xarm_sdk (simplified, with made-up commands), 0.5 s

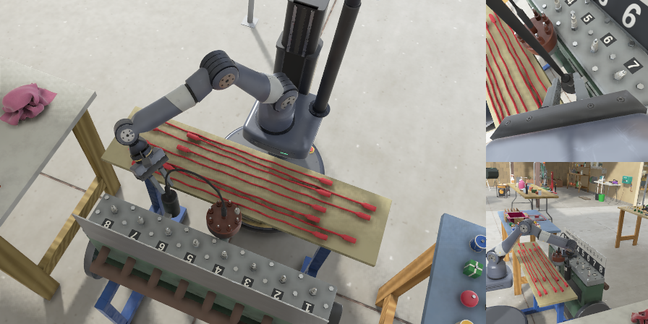R 575 -211 123, 22 61 -76, 94 -35 -1, 27. Base. Camera 1100 217 1419, -47 -15 -87, -37 93 4
arm.set_servo_cartesian([575.0, -211.4, 122.8, -179.6, -40.1, 69.4])
arm.set_gripper_position(206)
base.move(0.0, 0.0, 0.0)

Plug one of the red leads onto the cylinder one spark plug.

arm.set_servo_cartesian([535.7, -242.7, 152.6, -180.2, -30.3, 66.9])
base.move(-0.1, 0.1, 0.0)
